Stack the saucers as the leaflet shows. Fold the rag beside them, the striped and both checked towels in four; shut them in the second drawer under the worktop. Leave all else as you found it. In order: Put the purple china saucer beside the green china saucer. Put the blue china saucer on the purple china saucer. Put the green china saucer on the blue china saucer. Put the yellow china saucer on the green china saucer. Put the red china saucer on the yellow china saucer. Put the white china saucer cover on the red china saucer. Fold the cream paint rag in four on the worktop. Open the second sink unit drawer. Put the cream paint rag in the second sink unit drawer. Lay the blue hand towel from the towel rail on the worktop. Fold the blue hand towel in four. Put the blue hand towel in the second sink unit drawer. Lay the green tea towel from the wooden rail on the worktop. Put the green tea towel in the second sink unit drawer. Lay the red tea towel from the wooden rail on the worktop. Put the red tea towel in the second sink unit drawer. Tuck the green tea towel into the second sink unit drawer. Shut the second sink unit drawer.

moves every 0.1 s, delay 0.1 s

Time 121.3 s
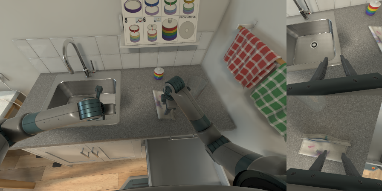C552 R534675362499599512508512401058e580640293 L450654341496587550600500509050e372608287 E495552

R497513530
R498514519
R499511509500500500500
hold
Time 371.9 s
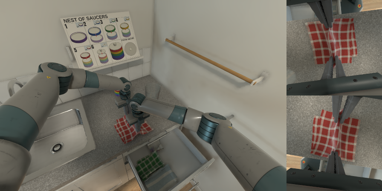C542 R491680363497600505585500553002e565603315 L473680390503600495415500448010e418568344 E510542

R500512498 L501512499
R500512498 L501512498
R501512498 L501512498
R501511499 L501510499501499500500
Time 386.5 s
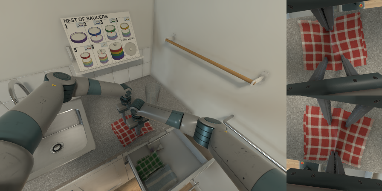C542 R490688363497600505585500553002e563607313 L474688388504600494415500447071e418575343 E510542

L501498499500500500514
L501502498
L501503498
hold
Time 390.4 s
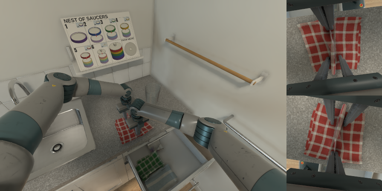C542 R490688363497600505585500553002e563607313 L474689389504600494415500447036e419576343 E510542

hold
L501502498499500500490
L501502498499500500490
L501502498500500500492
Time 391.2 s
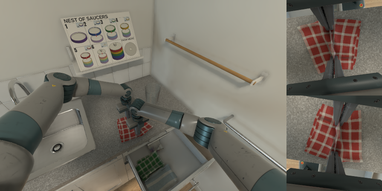C542 R490688363497600505585500553002e563607313 L474689389504600494415500447004e419576343 E510542

hold
hold
L500503498499500500490
hold
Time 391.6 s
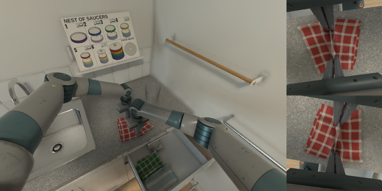C542 R490688363497600505585500553002e563607313 L474689389504600494415500447004e419576343 E510542

hold
hold
R501496499 L500500498499500499500
R501492499499500500500 L501498498
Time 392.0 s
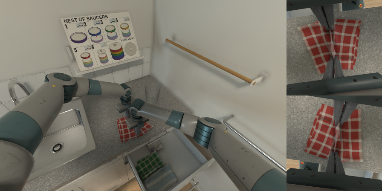C542 R490688363497600505585500553002e563607313 L474689389504600494415500447004e419576343 E510542

R501486499e498490507 L501494498497500498500
R500483499498500499500 L501491498496500497500
R500480499 L501488498496500497500
R500480499 L501487498496501497500
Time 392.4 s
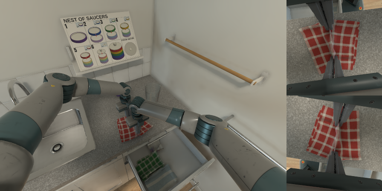C542 R490683363498600503585500553002e563603315 L475687388507599490415500447004e418576342 E510542

R501480499499500499500 L500487498496501497500
R501480499498500499500 L501487498496500497500
R501480499 L501487498496500498500
R500480500 L501487498496500498500
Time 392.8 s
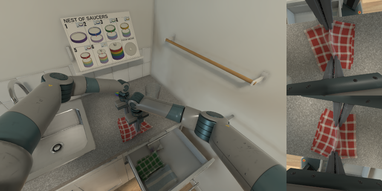C542 R490677363499600501585500553002e563600316 L474683388510598485415501448004e417576342 E510542

R501480499499500499500 L501487498496500498500
R501480499 L501487498497500498500
R500481499 L501488498497500499500
R500483499499500500500 L501489498498500499500
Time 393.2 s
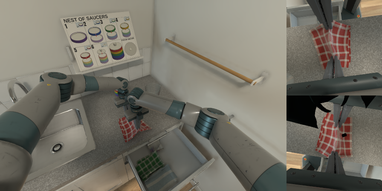C542 R490671363500600501585500553002e563597318 L475679388512598481415500448004e416575342 E510542

R500486499499500500500 L501491498498500499500
R501489499 L501493499
hold
hold
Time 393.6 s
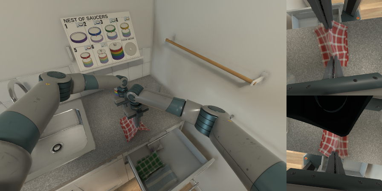C542 R490667363500600500585500553002e563596318 L475677388513597480415500448004e416574342 E510542

L501498498
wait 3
R501493499 L500492498
R501486499 L500485498e501492502
R501477499 L501476499e499486502
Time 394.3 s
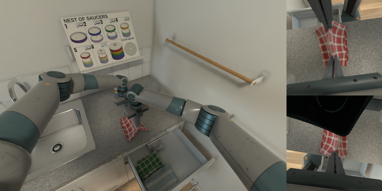C542 R490666363500600500585500553002e563595319 L475676388513597480415500448004e415573342 E510542

R502472498 L501471498e499484503
R503471498501499499500 L501469498500499500500e497484502
R505472499502497497500 L502471497500497499500
R509478499504493494500 L504476497503493496500
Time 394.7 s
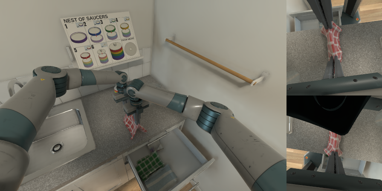C542 R491658363500600501585499553002e564591320 L475667388513597480415500447004e413567343 E510542

R512483500506488492500 L505482496505489492500
R514488500507485491500 L505487494507486491500
R514491500507483492500 L506490491507484491500
R513495499506482495500 L506493487507482494500
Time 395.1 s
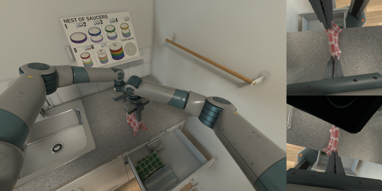C542 R494653364508599508577489563002e566586322 L476662387522597488422510438004e402564339 E510542

R513497500506481497500 L506496484506481496500e477491491
R513498499505480498500e518493501 L506497482506480497500
R512498499505480498500 L506498481505480498500
R511498499505480498500 L505497481505479498500
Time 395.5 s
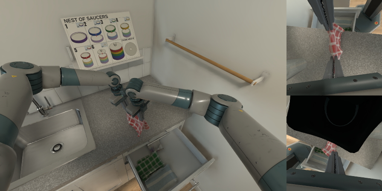C542 R498652364510598516560481577002e572584322 L478660383528596501438519423004e394560337 E510542

R510498499505480499500 L504498480505480498500
R510499498505480499500 L503497481505480498500
R510499498506480499500 L504498480505480498500
R510499498506480499500 L504498480505479498500
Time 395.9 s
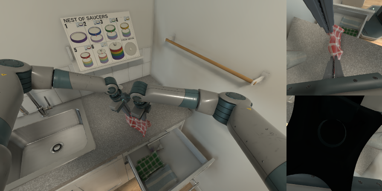C542 R501651364507597524541475588002e579582322 L479660377528595513458524413004e390558334 E510542

R511499498505480499500 L504498480505479498500
R511498498505480498500 L504498481505479498500
R510498498505480498500 L503498481506479498500
R510498498506480498500 L503498482506480498500e501513499
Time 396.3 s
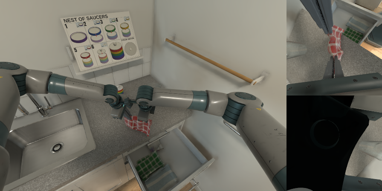C542 R504651364502595531520469593002e586581320 L479660371526593525480530407004e387562333 E510542

R510498498506480499500 L502498481506480498500
R510498498505479499500 L503497482506479498500
R510499498505480499500 L503497481505479498500
R509498498505481499500 L503497483505481498500
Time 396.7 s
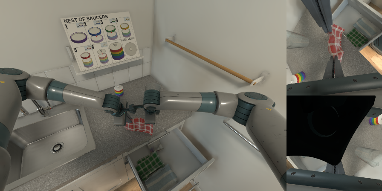C542 R507651364496593537497463593002e593579319 L480660365521591537503537407004e388567333 E510542

R508498498505484499500 L502497484505483499500
R506498498504486499500 L502498487504486499500
R505499498503490499500 L501498489503489499500
R503499498502493499500
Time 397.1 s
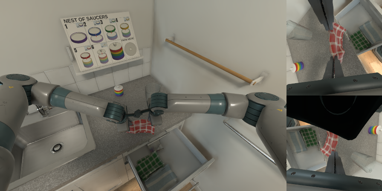C542 R509651364490591540480458589002e599578317 L480659360514588544520541411004e391573333 E510542

Re503496500 L501499496501497500500
R501499499500499500500
L501499498
hold
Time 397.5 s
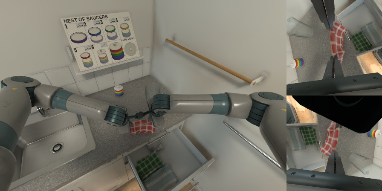C542 R510651364489591541476458587002e600577317 L480659359513588546524542412004e391573333 E510542

hold
hold
hold
hold
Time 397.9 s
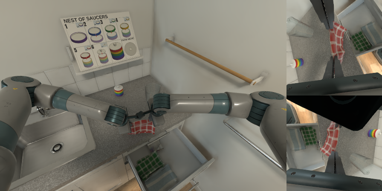C542 R510651364489591541476458587002e600577317 L480659359513588546524542412004e391573333 E510542

L500499499
hold
B502501496
B506503485
R501499499 B513506469
B519508454
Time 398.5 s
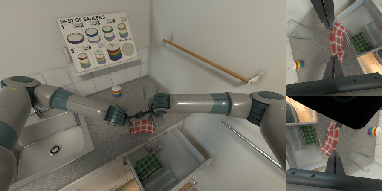C542 R510651364489591541476458587002e600577318 L481659360513588546524542413004e392574335 E510542

B525510442
B528511435
B530512431
B529511431
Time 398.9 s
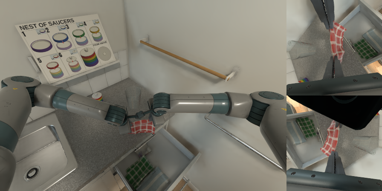C542 R510651364489591540476458588002e600577316 L481659359513588545524542412004e392573333 E510542

B527510436
B523509445
B517507458
B510505473
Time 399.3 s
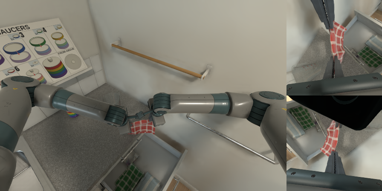C542 R510651363488591540476458588002e599577316 L480659359513588546524542412004e391573332 E510542

hold
hold
hold
hold
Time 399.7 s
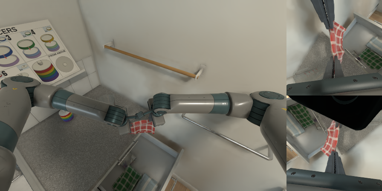C542 R510650363489591541476458587002e600577317 L480659359513588546524542413004e391573334 E510542

hold
hold
hold
hold
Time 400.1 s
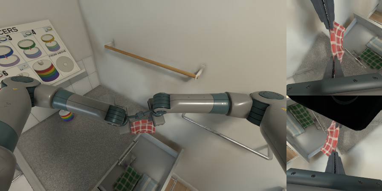C542 R510651363489591540476458588002e599577316 L480659359513588546524542412004e391573333 E510542

hold
hold
hold
hold
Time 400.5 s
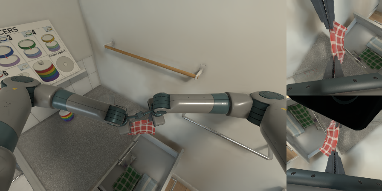C542 R510651364489591541476458587002e600577317 L480659359513588546524542413004e391573334 E510542

hold
hold
hold
hold
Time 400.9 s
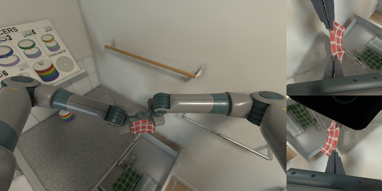C542 R510651364489591541476458587002e600577317 L480659359513588546524542412004e391573333 E510542

hold
hold
hold
hold
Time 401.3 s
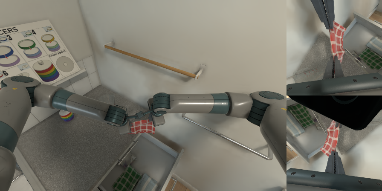C542 R510651364489591541476458587002e600577317 L480659359513588546524542412004e391573333 E510542

hold
hold
hold
R499501495500496500500 L501501492500497500500
R498503490500491500500 L501503484500493500500
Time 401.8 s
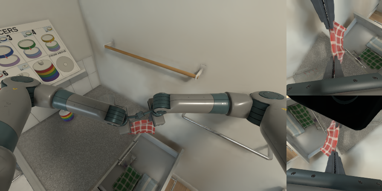C542 R510651363488591540475458587002e600577317 L480659359513588546525542413004e391574333 E510542

R497506485500486500500 L501505475500488501500
R496509482500482500500 L501507469501484501500
R496514481500482500500 L501510467501483501500
R497519481500483500500 L502513467501483501500
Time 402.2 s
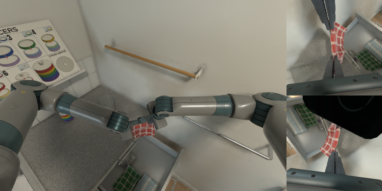C542 R508654359482591538460458581002e603578315 L480661350505588547538542418004e397581334 E510542

R498524482500485501500 L503518470500485500500e525529501
R498527484500486501500 L503523473500487500500e524528500
R499530485500486501500 L504526475500488500500
R499532487500487500500 L504528476500488500500
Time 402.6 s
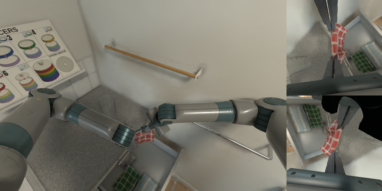C542 R508663353475591534447458574002e605582313 L481668341497588548551542425004e405591335 E510542

R500532490501489500500 L504529477500489500500
R500533493501492500500 L505530480501490500500
R501533496502494501500 L504532485501491501500
R501534499502495501500 L504533490501493501500
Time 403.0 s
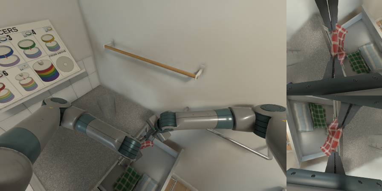C542 R507674351471590532439457567002e606588311 L483679335491588547559543432004e411602332 E510542

R501534500502495501500 L504535494501494501500e515522492
R501533501502495500500 L504535496501495501500
R501533501502496500500 L504536496501495501500
R501534501502496500500 L503536497502495501500
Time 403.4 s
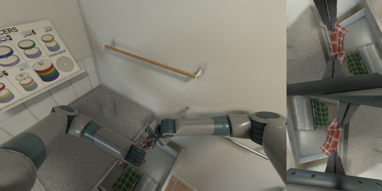C542 R508686352469590532436456563002e605594308 L484691334487587547563544436004e416609329 E510542

R500534500502496501500 L503536497502495501500
R500533501503495501500e493516495 L503535497502495501500e514520489
R501533502503496501500 L504535498501495501500e515519490
R501533504503496501500 L504535499501495501500e515518490
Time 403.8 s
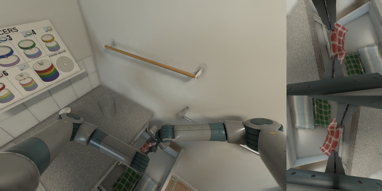C542 R508697353467589533433454559002e603600306 L485703333482586548566546441004e421617325 E510542

R501532506502497501500 L504535502501495501500e515517490
R502531509502497501500 L503534505501496501500e515516490
R502531511502497500500 L503534509502497501500e515514491
R502530513502498500500 L503533510502497501500e515513492
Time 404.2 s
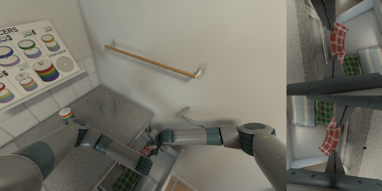C542 R508708356465588533432452555002e599605305 L486715335478585548568548445004e426622322 E510542

R501528512502498501500 L503530511
R502525510502498501500 L503527510501497501500
R501519508 L503521508
R501514506 L502516506
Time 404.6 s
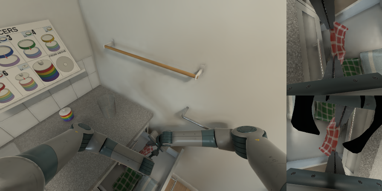C542 R509717359463587534431450553002e595609304 L487724339476584548569550447004e431626319 E510542

R501508504 L501509503501499500500
L500504501
hold
hold
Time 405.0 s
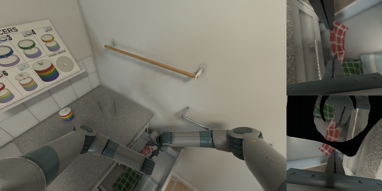C542 R509719361463587534431450552002e594610305 L487727340476584549569550448004e432627318 E510542

R500499499501500500500
hold
hold
R500499499
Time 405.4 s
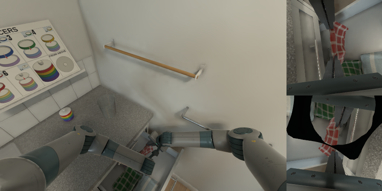C542 R509719361463586534431450552002e594611304 L487727340476584549569550448004e432627318 E510542

hold
R501501501 L501501501
R502504504501499500500 L503504504
R504507507501499501500 L505507507501499501500
R506509509501499501500 L506509509
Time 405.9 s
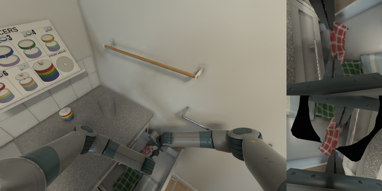C542 R509721362463586535431449551002e593611304 L488728341475584549569551449004e433628318 E510542

R507511511502499502500 L506509511501499502500
R508511512 L506510511
R508512512502499502500 L507510512501500502500
R508512512 L507511511
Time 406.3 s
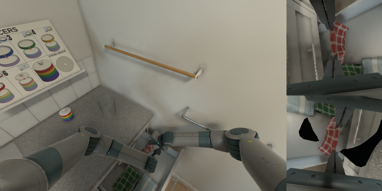C542 R512725366461585535431447550002e591611305 L490732345473583549568552449004e438629317 E510542

R506513510502499501500 L506511510502499501500
R505514508 L505512509e517503496
R504515504 L503513506
R504515500 L503514503
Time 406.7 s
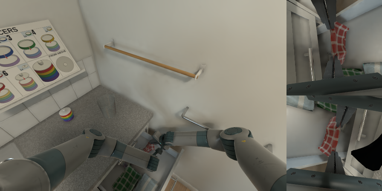C542 R514730369459584536432446549002e586612305 L492736348472582550568554451004e443631315 E510542

R506512495500500499500 L504514499
R510509491499500498500 L506513496499500499500
R513505488498500497500 L510510493498500498500
R516504486497500496500 L513508490498500497500
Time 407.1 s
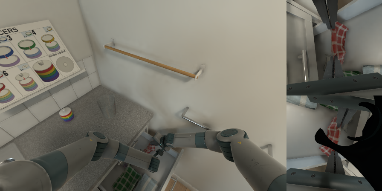C542 R516734368461585536431447549002e586614305 L494741348472582549569553450004e446633313 E510542

R517503485496500495500 L515506489498500496500
R518503484495500494500 L516505488497500495500
R517502484494500492500e503491506 L516504488496500494500
R517502484494500491500e503494504 L516504488495500493500
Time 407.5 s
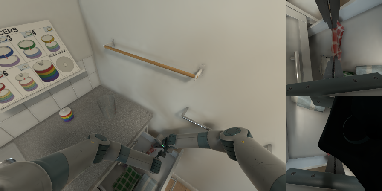C542 R522735363466589531428454552002e588611306 L499743344476585547571548449004e447634311 E510542

R518502484494500491500e502495503 L516504487495500493500
R518503484494500491500e502497501 L516503488495500493500
R518504485494500492500e501501499 L517503487495500492500
R517507485494500492500e499503498 L517505487494500492500
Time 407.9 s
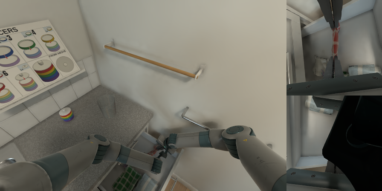C542 R528736359475594525424465554002e590610306 L505745340483589542575539446004e447634311 E510542

R516508486494500492500e496503499 L516507487494500491500
R515510487494500492500 L515509488494500491500
R514510488495500493500 L514509489494500491500
R513509489495500493500 L513508490494500492500
